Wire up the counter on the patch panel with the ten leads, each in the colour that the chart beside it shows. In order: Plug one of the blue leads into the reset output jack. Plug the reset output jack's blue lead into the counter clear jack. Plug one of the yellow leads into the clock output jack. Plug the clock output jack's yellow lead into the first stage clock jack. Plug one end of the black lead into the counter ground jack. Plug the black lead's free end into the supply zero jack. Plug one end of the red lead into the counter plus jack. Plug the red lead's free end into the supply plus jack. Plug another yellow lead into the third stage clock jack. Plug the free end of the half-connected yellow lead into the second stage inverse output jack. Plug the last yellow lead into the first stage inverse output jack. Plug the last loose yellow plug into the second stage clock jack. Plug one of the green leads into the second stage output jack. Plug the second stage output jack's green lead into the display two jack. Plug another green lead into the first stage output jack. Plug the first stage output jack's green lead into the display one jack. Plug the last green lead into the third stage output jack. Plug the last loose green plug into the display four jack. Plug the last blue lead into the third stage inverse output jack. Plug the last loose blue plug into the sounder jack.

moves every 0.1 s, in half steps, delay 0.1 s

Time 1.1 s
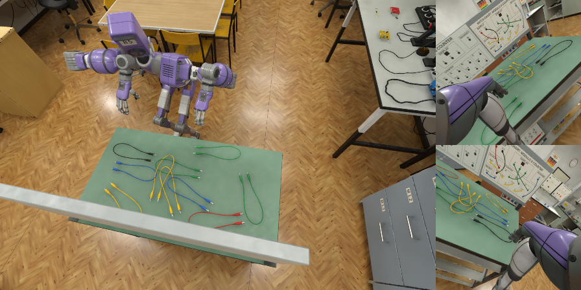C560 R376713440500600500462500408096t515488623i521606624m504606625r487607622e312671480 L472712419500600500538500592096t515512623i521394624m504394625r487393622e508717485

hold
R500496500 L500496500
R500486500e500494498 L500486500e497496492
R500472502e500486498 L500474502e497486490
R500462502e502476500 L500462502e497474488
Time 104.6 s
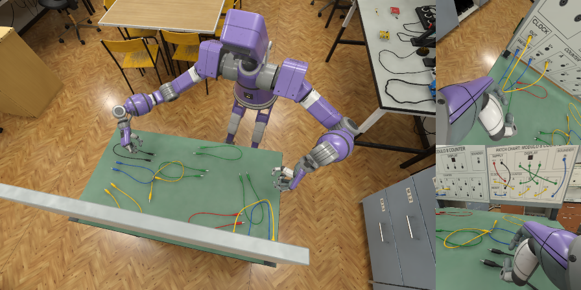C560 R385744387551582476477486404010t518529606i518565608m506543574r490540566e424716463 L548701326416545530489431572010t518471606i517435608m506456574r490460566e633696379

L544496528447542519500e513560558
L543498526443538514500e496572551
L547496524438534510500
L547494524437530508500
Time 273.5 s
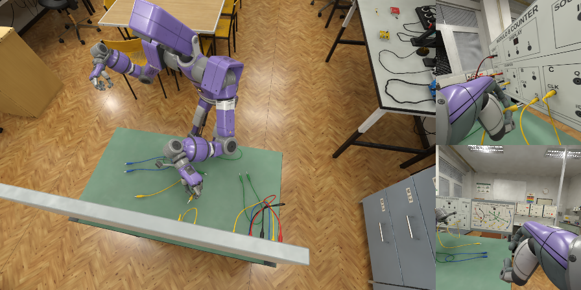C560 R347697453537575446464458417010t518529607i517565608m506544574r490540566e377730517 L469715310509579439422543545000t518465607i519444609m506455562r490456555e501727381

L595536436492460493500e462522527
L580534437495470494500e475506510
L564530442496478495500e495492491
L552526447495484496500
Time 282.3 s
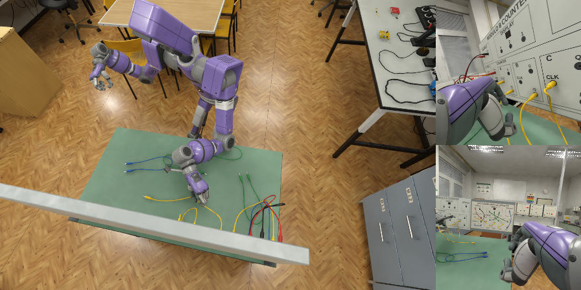C560 R346697453537575446464458417010t518529607i517565608m506544574r490540566e377730517 L469721307500580441436546562009t518470607i518436608m507456574r490460566e499736392

L420524537512564503500e528512516
L421528536516562505500e527506509
L421534536519562505500e525500503
L423536535521560507500
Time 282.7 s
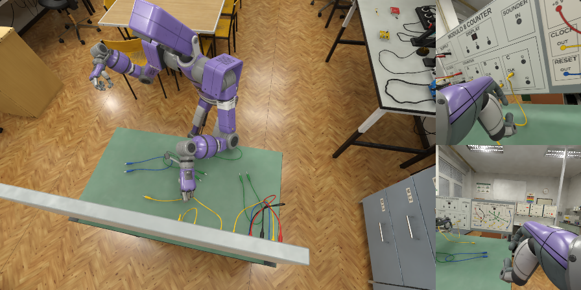C560 R346697453537575446464458417010t518529607i517565608m506544574r490540566e377730517 L450727315474586455470537588009t518470607i518436608m507456574r490460566e505739395

L421542536525562509500
L421542529529558511500
L416544520531554514500
L408546503532546515500
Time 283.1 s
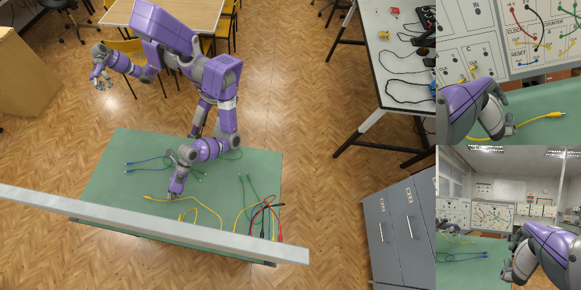C560 R346697454537575446464458417010t518529607i517565608m506544574r490540566e377730517 L432736323455589487510519598009t518470607i518436608m507456574r490460566e507738394

L406544484532536515500
L422532475524524512500
L446520473516512508500
L475510484
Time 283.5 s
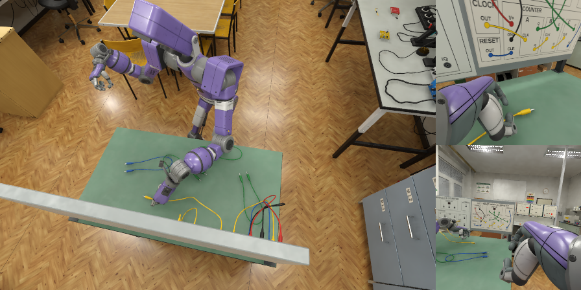C560 R346697453537575446464458417010t518529607i517565608m506544574r490540566e377730517 L414743321448584516531502595009t518470607i518436608m507456574r490460566e498733387

L492502493501500502500
hold
L502500499
hold
hold
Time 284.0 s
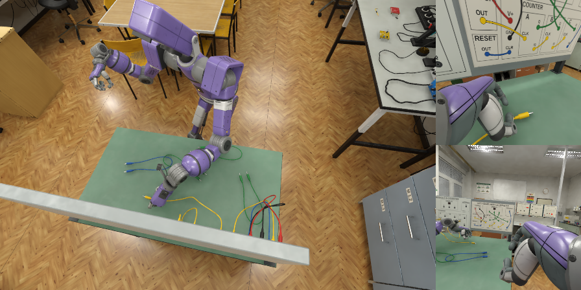C560 R346697453537575446464458417010t518529607i517565608m506544574r490540566e377730517 L412744320447583518532500595009t518470607i518436608m507456574r490460566e495731386

hold
L502502499
hold
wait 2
L479510506
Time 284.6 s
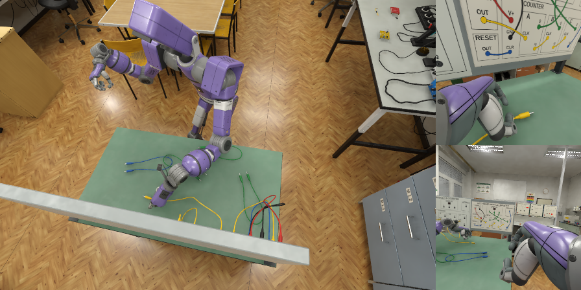C560 R346697453537575446464458417010t518529607i517565608m506544574r490540566e377730517 L413744320447583518532500595009t518470607i518436608m507456574r490460566e495731386

L460520511498498501500
L456528512
L465528510500498500500
L478526507
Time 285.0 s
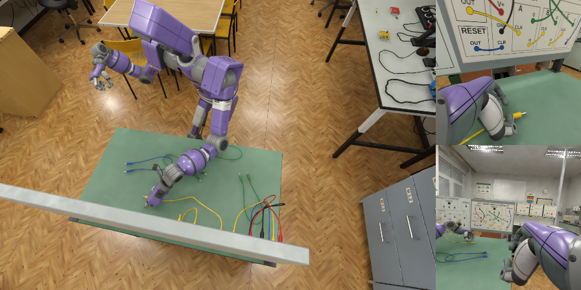C560 R346697453537575446464458417010t518529607i517565608m506544574r490540566e377730517 L405749322446583517531501595009t518470607i518436608m507456574r490460566e491732387

L490524503500498500500
L496522501
L498518501t500498500i501503500
L500514500t500496500i501505500
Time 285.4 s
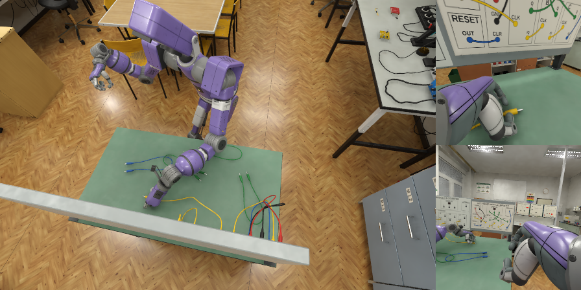C560 R346697453537575446464458417010t518529607i517565608m506544574r490540566e377730517 L403754322446583516530501595009t518470607i518436608m507456574r490460566e488733389

L500510500t500496500i501505500
L500506500t500497500i500505500
L500504500t500498500i500505500
Lt500498500i501505500
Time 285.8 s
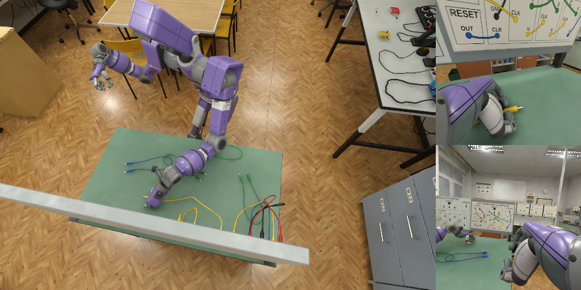C560 R346697453537575446464458417010t518529607i517565608m506544574r490540566e377730517 L403756322446583516530501595002t518466607i518442608m507456574r490460566e488734389

L500504500t500503500
L500506500t500498497i501504497m500500499r500499499
Lt501492495i501508494m500500497r500500497
L500498500t501485492i502513491
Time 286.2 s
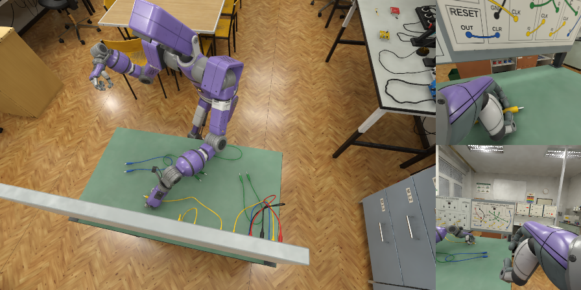C560 R346697453537575446464458417010t518529607i517565608m506544574r490540566e377730517 L403756322446583516530501595001t518466606i519444608m507456573r490460565e488734390

L500488500t501485492i503514491m500500497r500500497
Lt501487493i503513492m500500497r500500497
L500494500t501491496i502509495m500500497r500500497
Lt500493497i501507496m500500497r500500497
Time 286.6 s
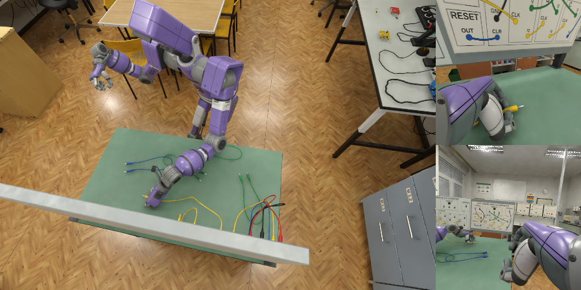C560 R346697453537575446464458417010t518529607i517565608m506544574r490540566e377730517 L403755322446583516530501595000t518466606i519444608m507456570r490460561e488733389

Lm500500497r500499497
Lm500500497
Lm500500497r500499498
hold
L498498501m500499498r500499498
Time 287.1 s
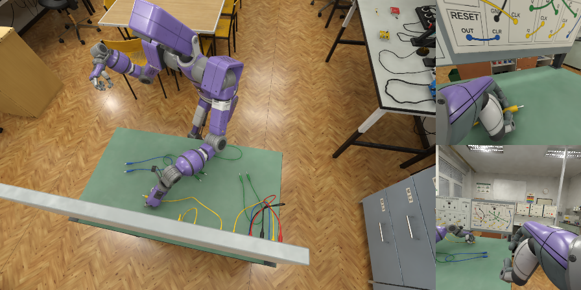C560 R346697453537575446464458417010t518529607i517565608m506544574r490540566e377730517 L403754322446583516530501595000t517466606i519444608m507456565r490459557e488733389

hold
hold
hold
L500486500t501490495i502510495r499499500
L500472500t501489494i502511494m500500499
